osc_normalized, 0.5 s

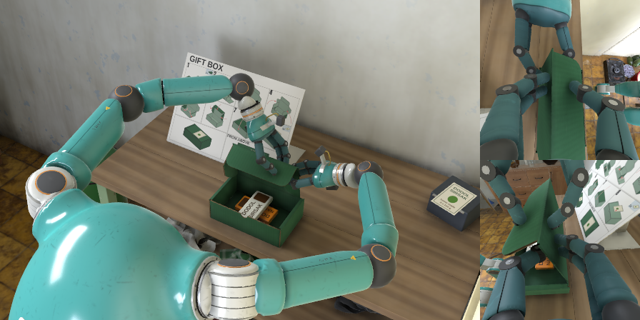R 605 -98 919, 1 91 -41, 100 -1 -1, 3, tips 0 -19 144, 12 -1 144, -12 3 145. L 576 -70 957, -14 -58 -80, -99 4 15, 31, tips 0 23 144, 12 -23 146, -12 -26 146. Base. Camera -531 -625 2032, 65 39 -65, 52 -86 0

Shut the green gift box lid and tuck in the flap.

[0.000, 0.000, 0.000, 0.000, 0.000, 0.000, 0.83, 0.000, -0.144, 0.052, 0.000, 0.080, 0.027, 0.000, 0.125, 0.053, 0.000, 0.000, 0.000, 0.000, 0.000, 0.000, 0.48, 0.000, 0.057, 0.017, 0.000, -0.048, 0.009, 0.000, -0.042, 0.014, 0.000, 0.000, 0.000]
